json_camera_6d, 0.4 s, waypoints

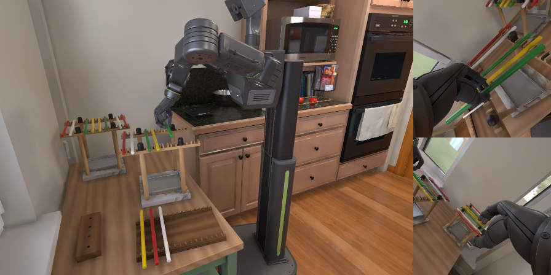R -201 -367 1356, -29 95 10, -73 -15 -66, 38, tips 12 13 105, 20 64 106, 5 65 106, -8 34 56, -18 33 50. L -167 -51 961, 19 90 38, 93 -28 21, 7, tips 13 -29 104, 20 -48 105, 6 -48 105, -8 -34 48, -18 -34 44. Base. Camera 614, -2 -94 -35
{"right": {"position": [-0.201, -0.367, 1.356], "rotation": [0.616, 0.262, -0.743, -0.733, -0.152, -0.663], "gripper": 0.038, "thumb": [0.012, 0.013, 0.105], "index": [0.020, 0.064, 0.106], "middle": [0.005, 0.065, 0.106], "ring": [-0.008, 0.034, 0.056], "little": [-0.018, 0.033, 0.050]}, "left": {"position": [-0.167, -0.051, 0.961], "rotation": [-0.302, -0.317, 0.899, 0.935, -0.285, 0.213], "gripper": 0.007, "thumb": [0.013, -0.029, 0.104], "index": [0.020, -0.048, 0.105], "middle": [0.006, -0.048, 0.105], "ring": [-0.008, -0.034, 0.048], "little": [-0.018, -0.034, 0.044]}, "base": [0.000, 0.000, 0.000]}

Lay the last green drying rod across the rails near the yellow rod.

{"right": {"position": [-0.201, -0.367, 1.356], "rotation": [0.617, 0.262, -0.742, -0.733, -0.152, -0.663], "gripper": 0.038, "thumb": [0.012, 0.013, 0.105], "index": [0.020, 0.064, 0.106], "middle": [0.005, 0.065, 0.105], "ring": [-0.008, 0.034, 0.056], "little": [-0.017, 0.033, 0.050]}, "left": {"position": [-0.170, -0.042, 1.029], "rotation": [-0.303, -0.325, 0.896, 0.930, -0.307, 0.203], "gripper": 0.000, "thumb": [0.015, -0.043, 0.100], "index": [0.019, -0.042, 0.103], "middle": [0.005, -0.041, 0.102], "ring": [-0.008, -0.034, 0.047], "little": [-0.018, -0.034, 0.044]}, "base": [0.000, 0.000, 0.000]}
